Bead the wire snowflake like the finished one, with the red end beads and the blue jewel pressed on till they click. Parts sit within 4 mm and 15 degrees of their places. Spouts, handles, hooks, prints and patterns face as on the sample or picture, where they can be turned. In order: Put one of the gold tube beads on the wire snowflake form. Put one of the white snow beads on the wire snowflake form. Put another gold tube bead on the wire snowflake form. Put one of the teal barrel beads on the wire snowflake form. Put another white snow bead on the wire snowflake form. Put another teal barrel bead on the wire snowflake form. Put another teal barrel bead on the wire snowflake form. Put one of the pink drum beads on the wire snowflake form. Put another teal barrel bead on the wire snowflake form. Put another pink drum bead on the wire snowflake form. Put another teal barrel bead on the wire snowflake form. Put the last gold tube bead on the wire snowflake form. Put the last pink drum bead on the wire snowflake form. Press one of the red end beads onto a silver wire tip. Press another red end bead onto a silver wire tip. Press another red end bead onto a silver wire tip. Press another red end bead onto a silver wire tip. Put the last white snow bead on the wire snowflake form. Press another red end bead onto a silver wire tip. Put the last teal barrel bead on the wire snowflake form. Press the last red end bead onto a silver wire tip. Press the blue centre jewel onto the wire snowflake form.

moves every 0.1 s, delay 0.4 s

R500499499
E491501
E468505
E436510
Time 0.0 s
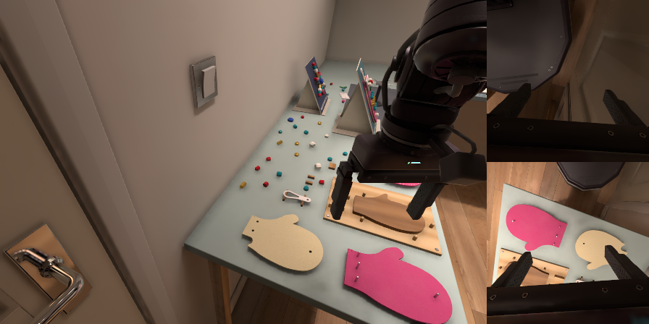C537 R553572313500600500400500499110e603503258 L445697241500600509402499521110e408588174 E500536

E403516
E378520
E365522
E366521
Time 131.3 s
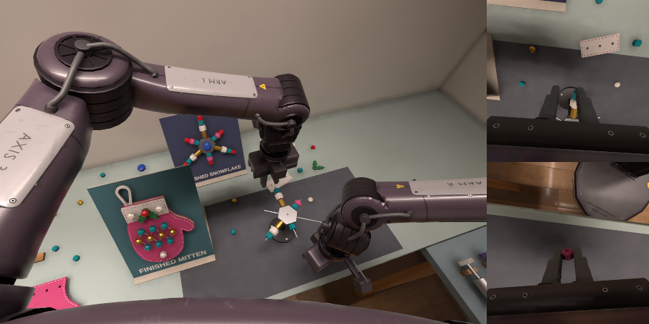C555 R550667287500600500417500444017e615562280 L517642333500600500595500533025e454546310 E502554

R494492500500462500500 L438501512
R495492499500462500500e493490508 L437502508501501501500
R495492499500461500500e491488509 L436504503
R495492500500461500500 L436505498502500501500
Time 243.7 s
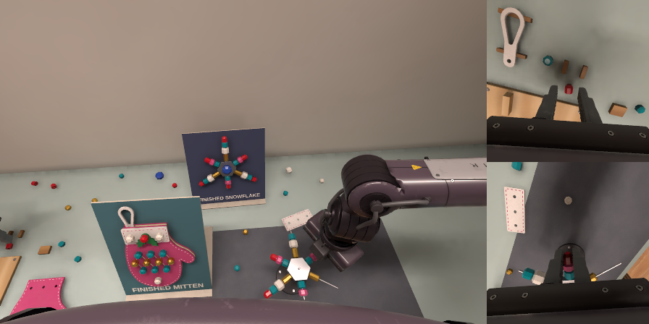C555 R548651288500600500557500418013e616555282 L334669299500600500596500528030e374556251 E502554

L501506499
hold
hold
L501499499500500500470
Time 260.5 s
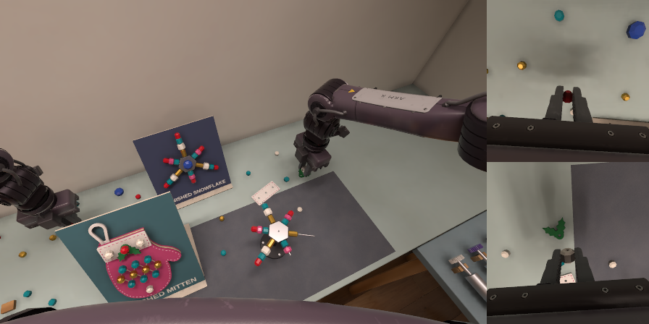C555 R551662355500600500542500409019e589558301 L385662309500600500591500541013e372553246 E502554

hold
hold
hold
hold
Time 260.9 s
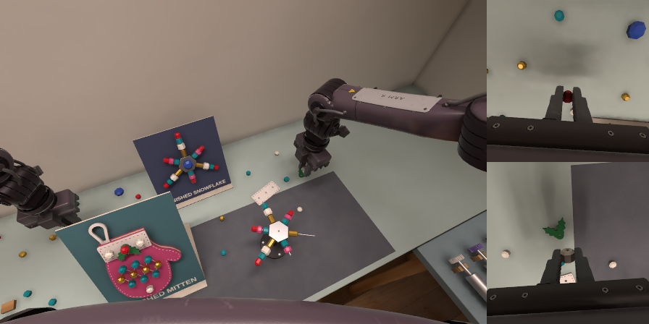C555 R551662355500600500542500409019e589558301 L385662309500600500591500541013e373553246 E502554

hold
hold
hold
hold
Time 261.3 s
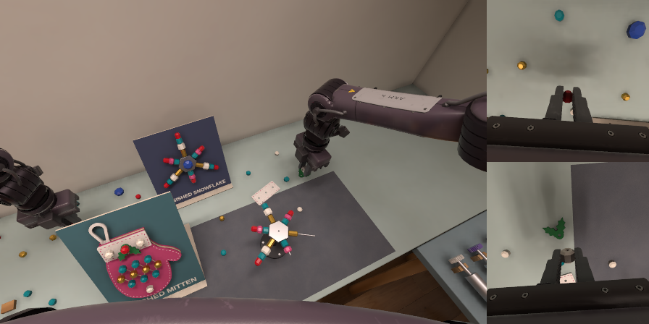C555 R551662355500600500542500409019e589558301 L385662309500600500591500541013e373553246 E502554

hold
hold
hold
hold
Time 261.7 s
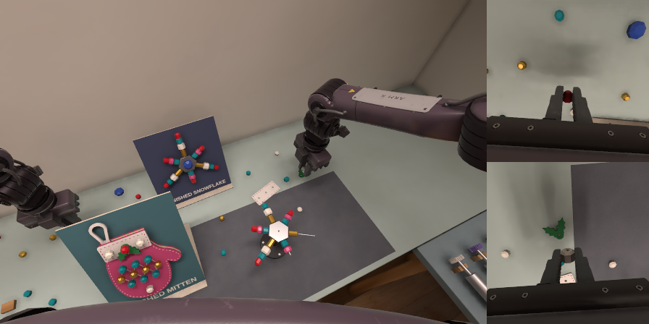C555 R551662355500600500542500409019e589558301 L385662309500600500591500541013e373553246 E502554

hold
hold
hold
hold
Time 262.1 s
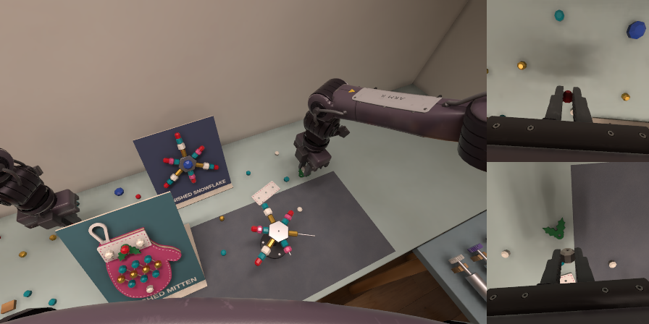C555 R551662355500600500542500409019e589558301 L385662309500600500591500541013e373553246 E502554

hold
hold
hold
hold
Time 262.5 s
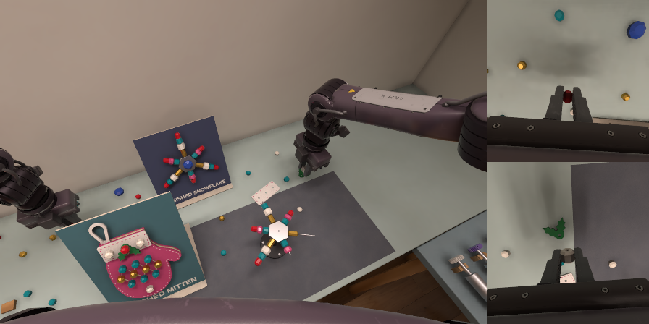C555 R551662355500600500542500409019e589558301 L385662309500600500591500541013e373553246 E502554

hold
hold
hold
hold
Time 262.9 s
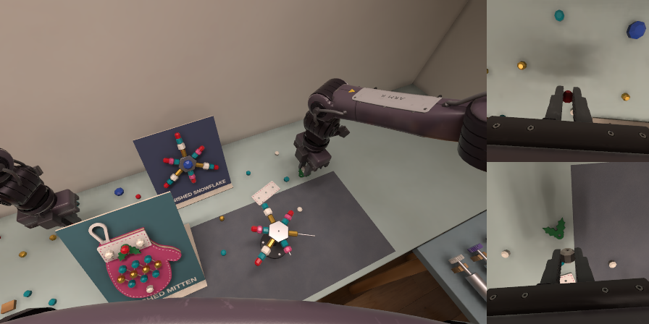C555 R551662355500600500542500409019e589558301 L385662309500600500591500541013e373553246 E502554

hold
hold
hold
hold
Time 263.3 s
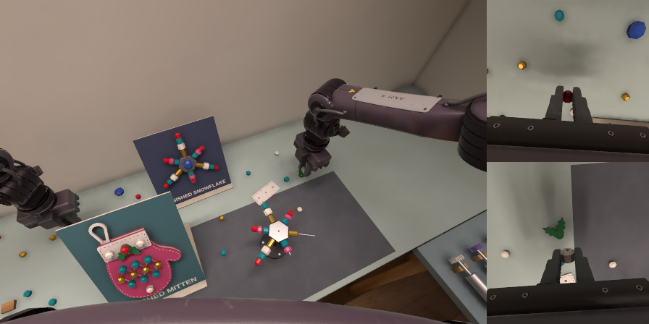C555 R551662355500600500542500409019e589558301 L385662309500600500591500541013e373553246 E502554

hold
hold
hold
hold
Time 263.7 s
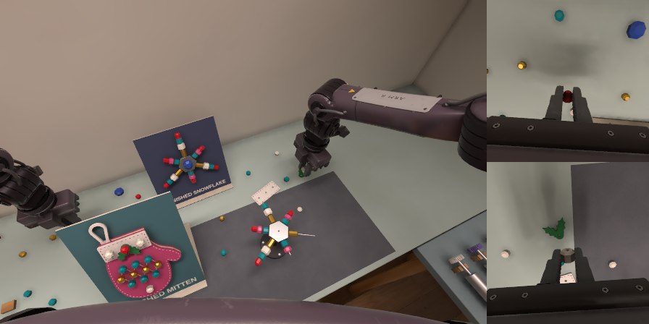C555 R551662355500600500542500409019e589558301 L385662309500600500591500541013e373553246 E502554

hold
hold
hold
hold
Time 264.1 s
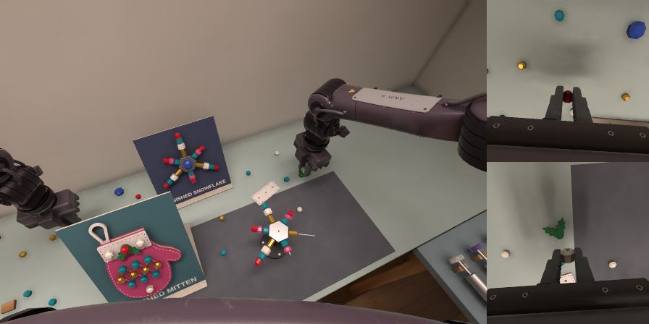C555 R551662355500600500542500409019e589558301 L385662309500600500591500541013e373553246 E502554

hold
hold
hold
hold
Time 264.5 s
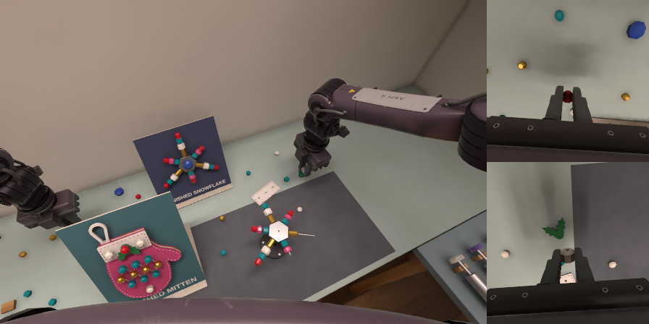C555 R551662355500600500542500409019e589558301 L385662309500600500591500541013e373553246 E502554

hold
hold
hold
hold
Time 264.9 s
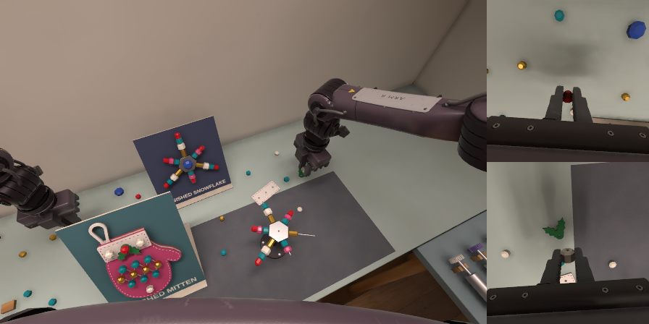C555 R551662355500600500542500409019e589558301 L385662309500600500591500541013e373553246 E502554

hold
hold
hold
hold
